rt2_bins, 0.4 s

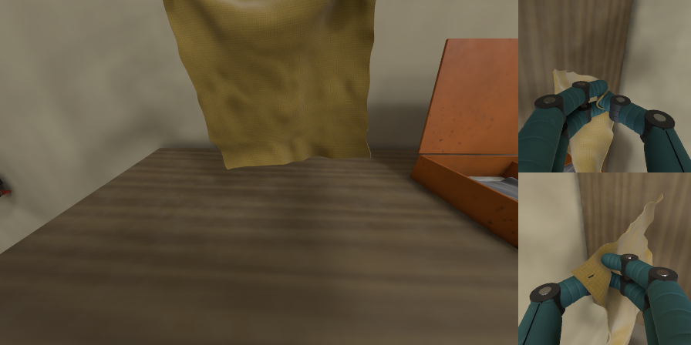R 544 -150 411, 52 0 -85, -85 1 -52, 0, tips 0 -4 141, 12 5 144, -12 5 145. L 548 137 411, 53 -1 -85, 85 1 53, 0, tips 0 1 142, 12 -5 146, -12 -3 145. Base. Head 0 28. Camera 199 0 271, 88 0 -47, 0 -100 0

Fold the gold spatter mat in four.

0 128 128 128 128 128 128 255 128 128 128 128 128 128 128 128 128 128 128 128 128 128 128 255 128 128 128 128 128 128 128 128 128 128 128 128 128 128
